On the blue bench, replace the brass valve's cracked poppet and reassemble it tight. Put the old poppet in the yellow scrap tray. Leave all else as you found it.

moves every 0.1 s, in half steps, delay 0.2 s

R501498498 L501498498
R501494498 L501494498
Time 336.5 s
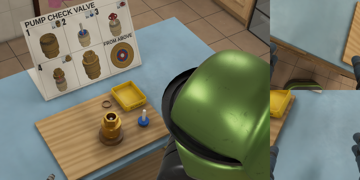C546 R559761499461567563569476568126t500425646i512574647m488574647e605703392 L440762394480581556560465572126t500575645i512426647m488426647e520703325

R501484498e500484500 L501484498e500484500
R503474499e500474500 L501474498e500474500
R503474499e499472502 L503472499e499470502
hold
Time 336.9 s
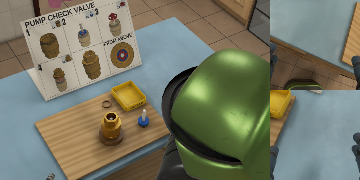C546 R558760499461567563569475568126t500425646i512574647m488574647e606702392 L440761394480581556560465572126t500575645i512426647m488426647e520703325

hold
hold
hold
R489490495495504502500t500506500i500494500m500494500
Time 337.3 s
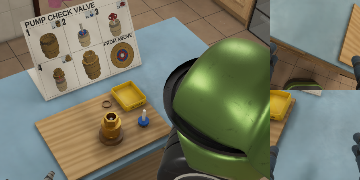C546 R559757499461567563569476568126t500425646i512574647m488574647e605699392 L440758394481581556560465572126t500575645i512426647m488426647e520699325

R477484488487508503500t500512500i500488500m500488500
R457474479477514502500t500511500i500489500m500489500
R443466471470520503500t500511499i500490499m500490499
R432460466462524504500t500511499i500489499m500489499
R425456462460526505500t500511500i500489500m500489500
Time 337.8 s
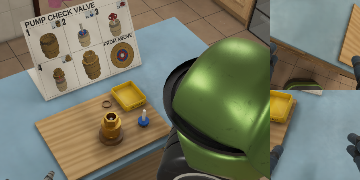C546 R556756497463570561572480567110t500436646i512563647m488563647e606699392 L440758394480581556560465572126t500575645i512426647m488426647e520699325

R423456462457526505500t500512500i500488500m500488500
R420456463457528505500t500505500i500496500m500496500
R419458462457530505500t500516499i500488500m500488500
R417462461460530505500t500501500i500499500m500499500
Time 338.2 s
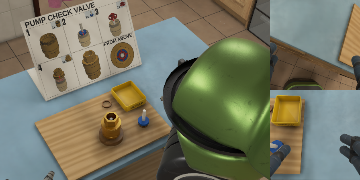C546 R544749492470582549581494559083t500449646i512550647m488550647e607699394 L440758394480581556560465572126t500575645i512426647m488426647e520699325

R413466459461532503500t500515498i500487499m500487499
R412472456464536500500t500498500i500500499m500500499
R409478454466538496500i500501500m500501500
R407484454470540494500
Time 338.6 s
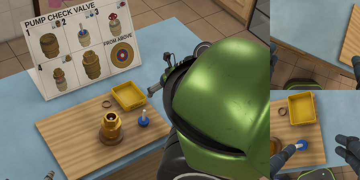C546 R533744486475590536588506546069t500457645i512543647m488543647e605699400 L440758394480581556560465572126t500575645i512426647m488426647e520699325

R405490453470542492500
R404492454473542491500
R402494454473542491500t500499500
R404496454474542489500
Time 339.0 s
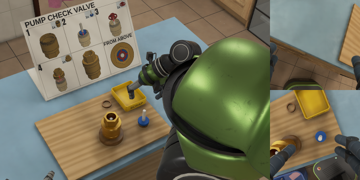C546 R518741479484596523596510525068t500457645i512542646m488542646e600699406 L440758394480581556560465572126t500575645i512426647m488426647e520699325

R407498454476542490500
R414498457478540491500
R430496465481532493500
R448496474487524496500
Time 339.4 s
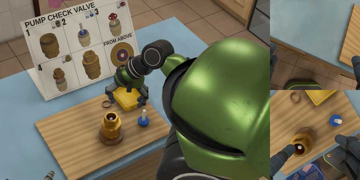C546 R501741470495599509600505498069t500456645i512543646m488543646e590698413 L440758394480581556560465572126t500575645i512426647m488426647e520699325

R470496483492514498500
R487498491496508500500
hold
hold
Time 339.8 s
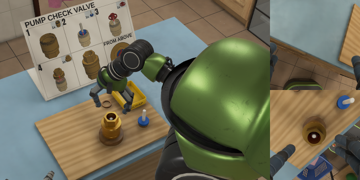C546 R492741465500600501598500483069t500456645i512543646m488543646e582696416 L440758394481581556560465572126t500575645i512426647m488426647e520699325

hold
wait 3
R505498498
hold
hold
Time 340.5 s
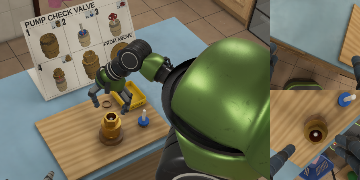C546 R491741465500600500598500481069t500456645i512543646m488543646e581696416 L440758394481581556560465572126t500575645i512426647m488426647e520699325

hold
hold
R502516501500498500500t500505500i500495500m500495500
R504536502
R505556503500496500500t500501500i500499500m500499500
